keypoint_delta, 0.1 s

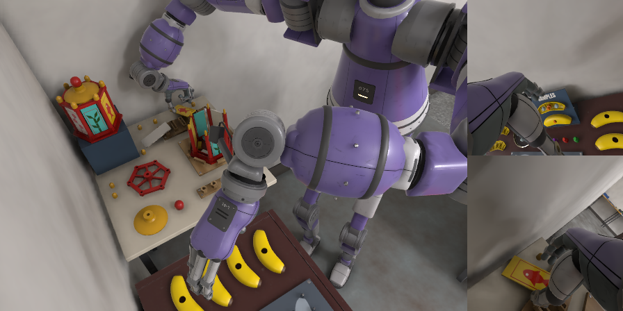R -261 785 962, 5 100 -4, 66 -1 75, 55, tips 15 12 124, 24 82 125, 6 82 125, -10 40 66. L -68 518 244, 0 100 0, 61 0 79, 96, tips 15 12 123, 21 -106 124, 4 -106 125, -13 -107 122. Base. Camera 1632, -6 75 66, 100 8 0

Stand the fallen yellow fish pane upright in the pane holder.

R501502502502501505497501497t500500500i500500500r500500500 L500500500
